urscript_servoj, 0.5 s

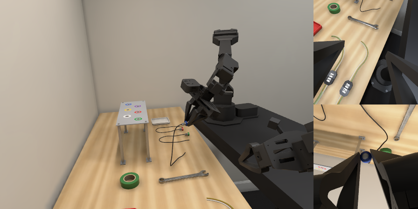R joints 61 9 103 -38 68 62, 356 -176 166, 54 -21 -82, -14 93 -33, 16. L joints 42 -7 126 59 28 93, 316 131 190, 22 -74 -64, -98 -18 -13, 66. Camera 589 467 443, -18 -94 -29, -98 21 -5
servoj([1.0637, 0.1635, 1.7948, -0.6652, 1.1835, 1.0864]) # right
rq_move(191) # right
servoj([0.7275, -0.1266, 2.2014, 1.0309, 0.4930, 1.6194]) # left
rq_move(0) # left

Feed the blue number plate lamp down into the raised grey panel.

servoj([1.0409, 0.0307, 1.7186, -0.6361, 1.2992, 0.5840]) # right
rq_move(209) # right
